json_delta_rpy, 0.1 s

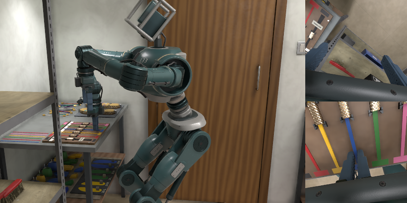R 328 -112 26, 0 1 -100, -45 -89 0, 7. L 401 162 231, 0 0 -100, 0 100 0, 110. Base. Camera 582 1465 582, -33 -91 -26, -94 34 0

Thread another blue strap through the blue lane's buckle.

{"right": {"position": {"x": 0.3, "y": -0.1, "z": 0.0}, "grip": 0.14}}
